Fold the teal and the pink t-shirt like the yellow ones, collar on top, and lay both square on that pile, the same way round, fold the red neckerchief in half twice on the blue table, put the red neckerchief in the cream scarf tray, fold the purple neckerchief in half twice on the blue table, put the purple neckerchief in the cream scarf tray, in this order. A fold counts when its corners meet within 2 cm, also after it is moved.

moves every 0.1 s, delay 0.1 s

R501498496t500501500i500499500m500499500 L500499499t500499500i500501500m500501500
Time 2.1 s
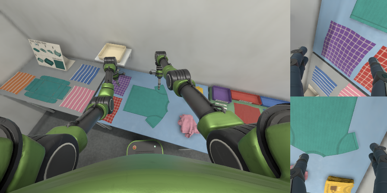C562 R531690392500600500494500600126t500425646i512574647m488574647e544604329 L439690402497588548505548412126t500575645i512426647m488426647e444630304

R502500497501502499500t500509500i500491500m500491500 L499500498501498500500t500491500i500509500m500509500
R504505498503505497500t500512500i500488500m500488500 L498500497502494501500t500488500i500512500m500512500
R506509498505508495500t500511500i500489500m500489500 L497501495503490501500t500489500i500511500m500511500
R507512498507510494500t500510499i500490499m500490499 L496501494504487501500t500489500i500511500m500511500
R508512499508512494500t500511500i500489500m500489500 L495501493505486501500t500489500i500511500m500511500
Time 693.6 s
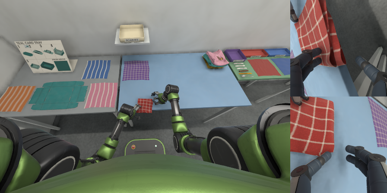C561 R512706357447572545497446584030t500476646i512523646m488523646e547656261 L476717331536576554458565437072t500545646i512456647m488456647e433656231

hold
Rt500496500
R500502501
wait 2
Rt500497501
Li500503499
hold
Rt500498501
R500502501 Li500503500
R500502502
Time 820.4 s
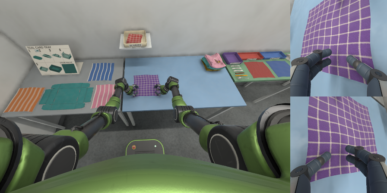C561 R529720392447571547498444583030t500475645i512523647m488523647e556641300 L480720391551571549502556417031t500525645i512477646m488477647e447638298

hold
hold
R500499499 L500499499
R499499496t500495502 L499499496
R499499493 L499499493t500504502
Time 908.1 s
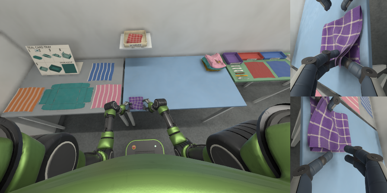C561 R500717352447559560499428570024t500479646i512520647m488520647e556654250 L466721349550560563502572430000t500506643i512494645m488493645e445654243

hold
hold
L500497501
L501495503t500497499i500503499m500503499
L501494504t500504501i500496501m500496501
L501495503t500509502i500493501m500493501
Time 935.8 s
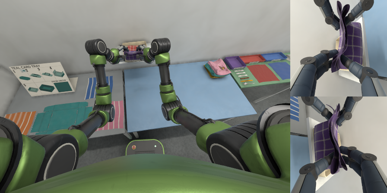C562 R495615401447534578499408539000t500492644i512508645m488509645e543635299 L473615400550534580501592461000t500507643i512491646m488491645e447637296

R501479529 L500479529
R501485530500501500500 L500485530
R501490531 L501490531499501500500
R501493532498501500500 L501493532498501500500
R501495533497501500500 L501495534497501500500
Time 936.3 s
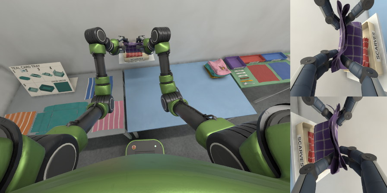C562 R495608413447533578499408538000t500492644i512508645m488509645e542627309 L473608412550533580501592462000t500507643i512491646m488491645e447628306

R501495533496501500500 L500496534496501500500
R501496533496501500500 L500496534496501500500
R501496533496501500500 L500497533496500500500
R501497532496501500500 L500497532496500500500
R501498530 L501498530
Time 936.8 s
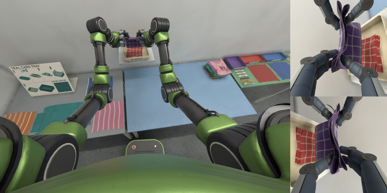C562 R495607426448537577500410543000t500492644i512508645m488509645e541617318 L473607426551537577500590457000t500507643i512491646m488491645e446617315

R501499528498501500500 L501499528498500500500
R501501525 L501501526
R501503524 L500503524
R501507522 L500506523
R501509520 L500509521501501501500
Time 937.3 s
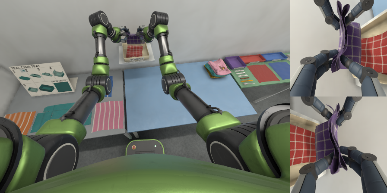C562 R485613433448539576500411545000t500492644i512508645m488509645e532612321 L463613433551539577501589454000t500507643i512491646m488491645e438612318

R501511519501501500500 L500511519
R501512517 L500512517
R501512516 L500512516501500500500
R501512514501500500500 L500512514
R501511512501500500500 L501511513
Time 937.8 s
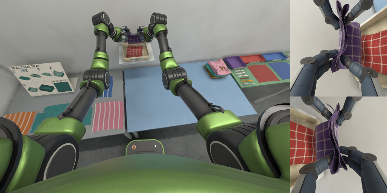C562 R485618441448538577500411545000t500492644i512508645m488509645e532606325 L463618441551538577500589455000t500507643i512491646m488491645e438605322

R501510510 L501510511501500500500
R501507506 L501506507
hold
hold
L500499498
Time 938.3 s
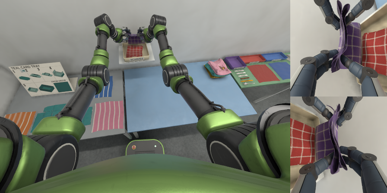C562 R485621445448538577500410544000t500492644i512508645m488509645e533602326 L463621445551538577500590456000t500507643i512491646m488491645e438601324

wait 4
L501498497
R501498497 L501498496
hold
hold
hold
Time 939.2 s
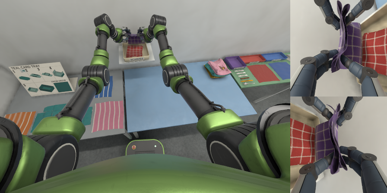C562 R485621445448538577500410544000t500492644i512508645m488509645e533603326 L463621445551538577500590456000t500507643i512491646m488491645e438601324

hold
R501499498
R501500499 L500500498
R501501500 L500501499
R501503501 L500503500
R500504501 L500504501
R500506502501500500500 L499505502
R500506502 L499506502
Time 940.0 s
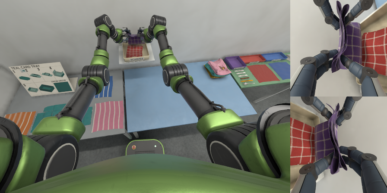C562 R486622446448538577500410544000t500492644i512508645m488509645e533602327 L463622445551538577500590456000t500507643i512491646m488491645e438600324

R500507501 L499506502
R500507501 L500507501
R500507500 L500507500
R500507500 L500508499
R501507499499500500500 L500508499
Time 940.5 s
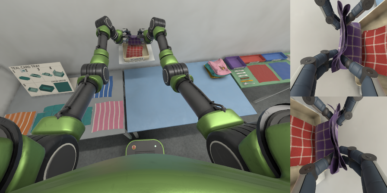C562 R485625447448537577500410543000t500492644i512508645m488509645e533601327 L463625447551538577500590456000t500507643i512491646m488491645e438598325

R501508498 L500508498499500500500
R501508497498500500500 L500508497498500500500
R501508495497500500500 L500508495497500500500
R501508494496500500500 L500508493496500500500
R501508492495500500500 L501508492496500500500
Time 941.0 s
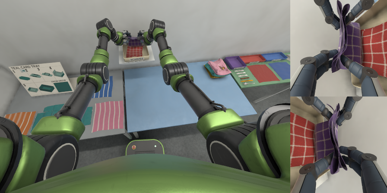C562 R485629447448539576500411545000t500492644i512508645m488509645e533600327 L463629447552539576500589455000t500507643i512491646m488491645e438598325

R501508492495500500500 L501508491495500500500
R501509491494500500500 L501508491495500500500
R501509491494500500500 L501509491494500500500
R501509491494500500500 L500509491494500500500
R501509490494500500500 L501509490494500500500
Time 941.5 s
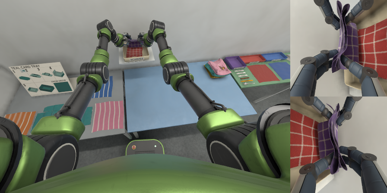C562 R485632445448544574500414551000t500492644i512508645m488509645e533599328 L463633445552544574500586449000t500507643i512491646m488491645e438597325

R501509490494500500500 L501509490494500500500
R501510490494500500500 L501509489494500500500
R501509490495500500500 L501509489494500501500
R501509490495500500500 L501509489494500501500
R501508490495500500500 L501509489495500500500
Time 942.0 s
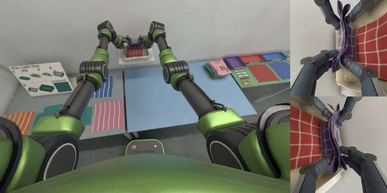C562 R485637442448550570500419558000t500492644i512508645m488509645e533598328 L463637442552550570500581442000t500507643i512491646m488491645e438596326

R501508490495500500500 L501508489495500500500
R501508490496500500500 L500508490496500500500
R501508491496500500500 L500507491496500500500
R501508491497500500500 L500507491497500500500
R501507492497500500500 L501506491497500500500
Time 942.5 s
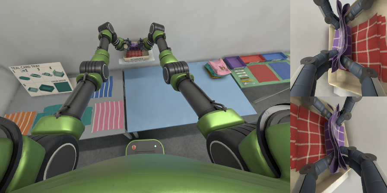C562 R485641439449554567500422563000t500492644i512508645m488509645e533599328 L463641439551554566500578437000t500507643i512491646m488491645e438596326

R501506492497500500500 L501506491497500500500
R501506492497500500500 L501506491
R501505493 L500505492498500500500
R501505493498500500500 L500505492498500500500
R501504494498500500500 L500503493498500500500
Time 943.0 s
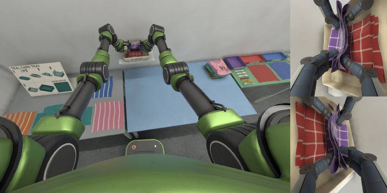C562 R486644437449557564500425566000t500492644i512508645m488509645e533600328 L463644437551557564500575434000t500507643i512491646m488491645e438597325

R501503494 L500503494
hold
hold
hold
hold
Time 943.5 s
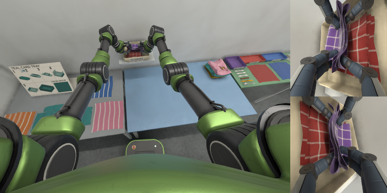C562 R486645436449558563500426567000t500492644i512508645m488509645e533600327 L463645436552558563500574433000t500507643i512491646m488491645e438597325

hold
L501498496
R501498496 L501498495
hold
hold
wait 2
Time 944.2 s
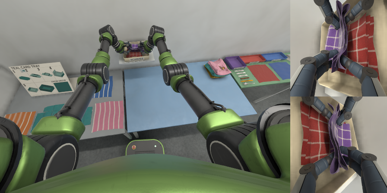C562 R486645436449558563500426567000t500492644i512508645m488509645e533601327 L463645436552558563500574433000t500507643i512491646m488491645e438598325

R501499497 L500499496499500500500
R501500496499500500500 L500500495
R501501495 L500500495
R501501495 L501501494499500500500
R501502495499500500500 L501502494
R501502495 L501502494499500500500
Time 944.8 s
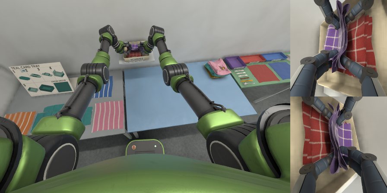C562 R486646435449559563500427568000t500492644i512508645m488509645e533601327 L463646435552559563500573432000t500507643i512491646m488491645e438598325

R501502495498500500500 L501502494499500500500
R502501495
L501500495499500500500
L500500496
R501499497
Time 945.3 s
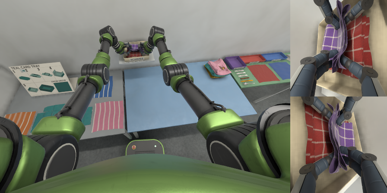C562 R486647435449560562500428569000t500492644i512508645m488509645e533601327 L464647434552559562500572431000t500507643i512491646m488491645e438599324

L500499497
hold
hold
R501497498
R501496500501500500500t500505498i500496499m500496499
R501495500t500498500i500501500m500501500
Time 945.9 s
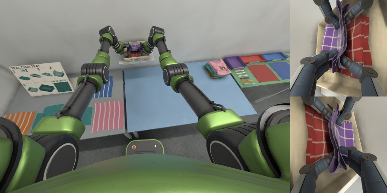C562 R486647435449560562500428569000t500492644i512508645m488509645e533601327 L463647434552560562500572430000t500507643i512491646m488491645e438598325

R501495501502500500500t500492502i500506501m500505501
R501495500t500490502i500508501m500507501
R501495500
R500495500501500501500t500493501i500507501m500507501
R500495500t500496500i500504500m500504500
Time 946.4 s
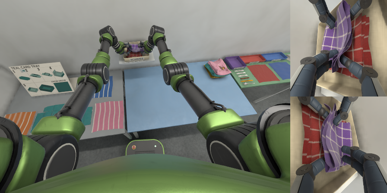C562 R486645436449559563500427568014t500484646i512515647m488515646e533600327 L463647434552560562500572430000t500507643i512491646m488491645e438598325

R500495500502500500500t500495500i500506500m500506500
R501496500m500504500
R502497499i500503500
R503497498500501499500
R505497498500502498500
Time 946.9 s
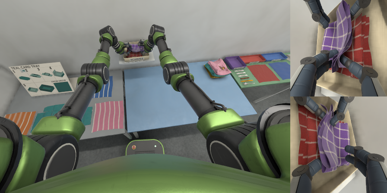C562 R486644437449558564500426567027t500478646i512522647m488522647e533599328 L463647434552560562500572430000t500507643i512491646m488491645e438598325

R506498498500503497500
R506498498499504496500
R507499498499505495500
R507498498499506494500
R508498498499506494500
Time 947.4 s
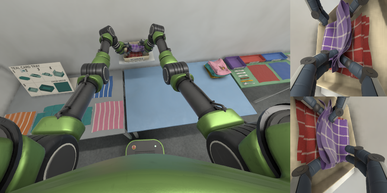C562 R488644437453560565499426568028t500477646i512522647m488522647e532600328 L463647434552560562500572430000t500507643i512491646m488491645e438598325

R508498498499507493500
R508497499499507493500
R508498498499507492500
R508498499499508492500
R508498498499508492500
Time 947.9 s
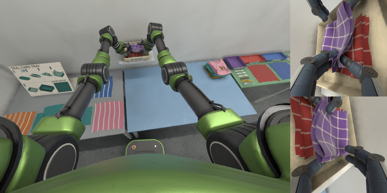C562 R491644438465565568499427569028t500477646i512522647m488522647e531599327 L463647434552560562500572430000t500507643i512491646m488491645e438598325

R508498499499508492500
R508498498499507492500
R508498499499507492500
R507498498500507493500
R506498498500506493500
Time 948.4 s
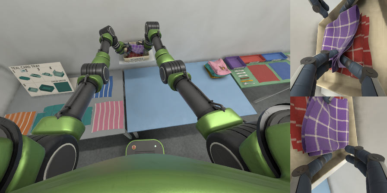C562 R494644438479569570498429570028t500477646i512522647m488522647e528597328 L463647434552560562500572430000t500507643i512491646m488491645e438598325

R505499498500505494500
R505498498499505495500
hold
R503498497500502498500
hold
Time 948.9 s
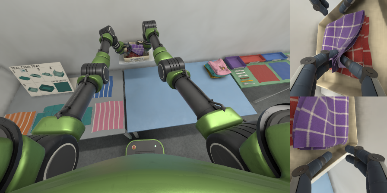C562 R496643439490570570498429571028t500477646i512522647m488522647e526593328 L463647434552560562500572430000t500507643i512491646m488491645e438598325

hold
hold
hold
R501497497 L501497498t500493497i500508497m500506498
R501495497 L501496499501500500500t500499499i500503499m500502499
R501492496500499501500 L501495500t500505502i500497501m500497501
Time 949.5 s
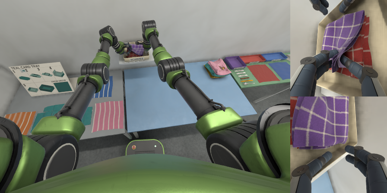C562 R496643439491570570497429571028t500477646i512522647m488522647e526594328 L463647434552560562500572430000t500507643i512491646m488491645e438598325

R501491495 L501495500t500509502i500494501m500494501
R502490495501499502500 L500495499501500500500t500511502i500491501m500492501
R502489495 L500495499502500500500t500507501i500494500m500495501
R502489495501499502500 L500495499t500506500i500494500m500494500
R501488494501498501500 L501495499m500496500
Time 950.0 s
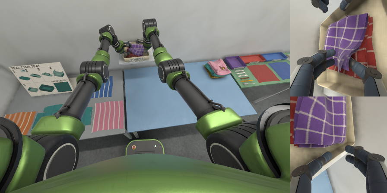C562 R497640438489570571498429570028t500477646i512522647m488522647e526596327 L463646435552559562500573431016t500517646i512484647m488485647e438596325

R501489494501498502500 L501495499t500505500i500495500m500494500
R501488493501497502500 L501495499501499501500i500496500
R501488493501497503500 L500496498
R501488492500496503500 L498497497501497502500
R502488492500495504500 L497497496500496502500
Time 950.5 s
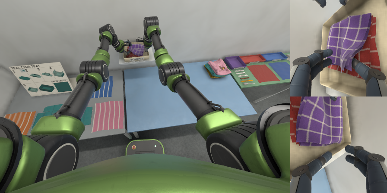C562 R497636437485569571498428569028t500477646i512522647m488522647e528600326 L463644437551558563500574432027t500523646i512479647m488478647e438596326

R502488491500494505500 L496498496500495503500
R502488490501493506500 L496498496499494504500
R502489488501492507500 L496498497499492505500
R502489488501491507500 L495498497499491506500
R503490487500491507500 L495498497499490507500
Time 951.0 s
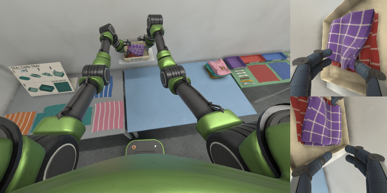C562 R497632434475567570497428569028t500477646i512522647m488522647e530604325 L462644436544560566502573432028t500523646i512478647m488478647e439600324

R502492487500490507500 L494498496499490507500
R502493488500490508500 L494498497499489507500
R501495489501490508500 L493498497499489508500
R501495490501490507500 L494498497498488508500
R501496490501491507500 L494498497498488509500
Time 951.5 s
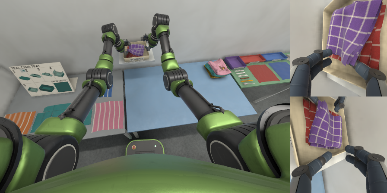C562 R497629430460564566495427568028t500477646i512522647m488522647e535609324 L459644436529565570504573431028t500523646i512478647m488478647e441605322

R501496491500491506500 L494498497498488509500
R501498491500491506500 L494498498498489508500
R501498492500492506500 L494499498499490508500
R501498492500492505500 L495498498499490507500
R501498493500493505500 L495498497499491507500
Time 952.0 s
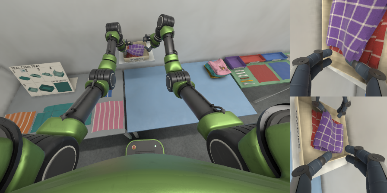C562 R497628426447560560493426567028t500477646i512522647m488522647e538611323 L456644436511569572507571430028t500523646i512478647m488478647e445605322

R500498494500494504500 L496498497499492506500
R500499495500495504500 L497498498499493505500
L498499498499495504500
R500499497
hold
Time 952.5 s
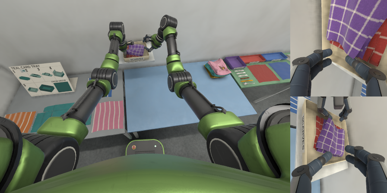C562 R497628425439556556492426567028t500477646i512522647m488522647e540611323 L454643436498570571509571430028t500523646i512478647m488478647e447604322

hold
hold
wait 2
R499499499 L500499499
hold
hold
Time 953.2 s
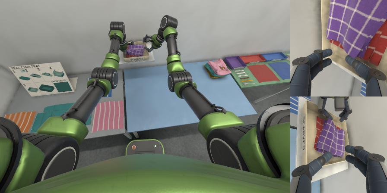C562 R497628425439556555492426567028t500477646i512522647m488522647e540611323 L454644436496571571509571430028t500523646i512478647m488478647e448603322

L499499499
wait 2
L500499498
hold
L500499497500499500500
L499499497500498500500
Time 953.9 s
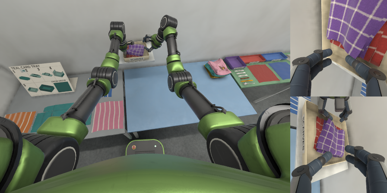C562 R496628425439556555492426567028t500477646i512522647m488522647e540611324 L454644436496571571509571430028t500523646i512478647m488478647e448603323

L498499497500497500500
L498499497500496500500
L498499496500495500500
L498499496500495500500
L497499496500495500500
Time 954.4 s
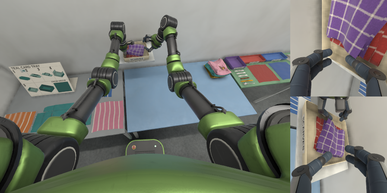C562 R496628425439556555492426567028t500477646i512522647m488522647e540611324 L453644436493571570512570430028t500523646i512478647m488478647e448603323

L497499496500495500500
L497499496500496500500
L498499497500496500500
hold
hold
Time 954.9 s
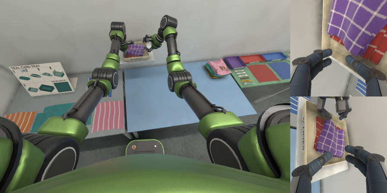C562 R496628425439556555492426567028t500477646i512522647m488522647e540611324 L452644435489571570516570431028t500523646i512478647m488478647e448604322

hold
hold
L500496497501501499500
L500493497
L500491497
L500489497
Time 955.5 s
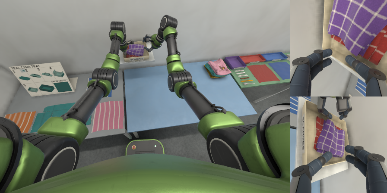C562 R496628425439556555492426567028t500477646i512522647m488522647e540611323 L452643435489571570517571431028t500523646i512478647m488478647e448604322

L500488496501501500500
L500487496501501499500
L500486494502502499500
L500486493501503498500
L500485492502505497500
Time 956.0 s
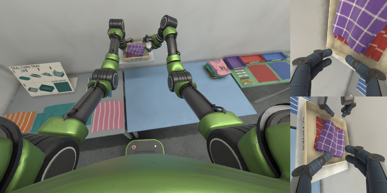C562 R496628425439556555492426567028t500477646i512522647m488522647e540611324 L452638434491570571516571432028t500523646i512478647m488478647e448605322

L500484491502507495500
L501483488503510493500
L502483486503512492500
L503484483503513491500
L504486482503514490500
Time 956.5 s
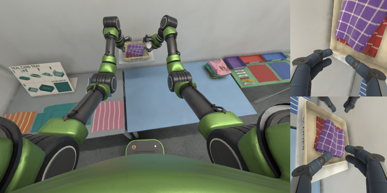C562 R496628425439556555492426567028t500477646i512522647m488522647e540611324 L453632431504568573514572432028t500523646i512478647m488478647e445610319

L504488482503515490500
L504490483503515490500
L504493485503514491500
L504494486502513491500
L504496487502511492500
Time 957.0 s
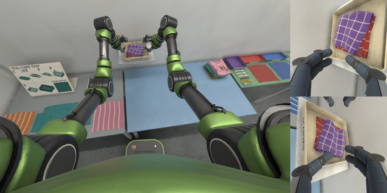C562 R496628425439556555492426567028t500477646i512522647m488522647e540611324 L455628425526563573511573433028t500523646i512478647m488478647e440615316

L504496487502510493500
L504497488502509494500
L503498490502508495500
L502499493501506496500
hold
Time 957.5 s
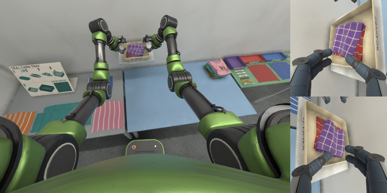C562 R496628425439556555492426567028t500477646i512522647m488522647e540611324 L457627420541558570508574434028t500523646i512478647m488478647e437618314

R500500499
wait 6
L501499499
hold
hold
R503497494502501500500t500499500i500501500m500501500 L503498494502500500500t500501500i500499500m500499500
